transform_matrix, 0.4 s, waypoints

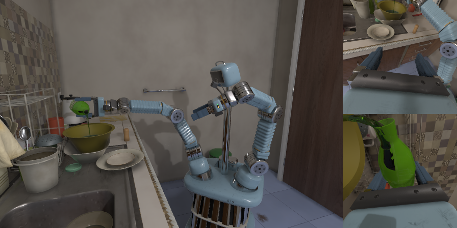R 641 -604 1070, 75 -66 3, 4 9 99, 73. L 454 -51 1048, 26 -86 -45, -96 -29 0, 90. Camera 1231 237 1221, -86 -46 -20, -47 88 -1
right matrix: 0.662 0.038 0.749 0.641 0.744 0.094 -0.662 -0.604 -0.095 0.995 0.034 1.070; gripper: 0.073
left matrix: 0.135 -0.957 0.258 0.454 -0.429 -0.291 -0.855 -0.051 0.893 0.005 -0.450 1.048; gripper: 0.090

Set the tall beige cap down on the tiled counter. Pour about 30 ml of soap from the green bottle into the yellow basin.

right matrix: 0.662 0.037 0.749 0.641 0.744 0.092 -0.662 -0.605 -0.093 0.995 0.033 1.070; gripper: 0.066
left matrix: 0.176 -0.946 0.273 0.460 -0.495 -0.324 -0.806 0.031 0.851 0.006 -0.525 1.075; gripper: 0.093
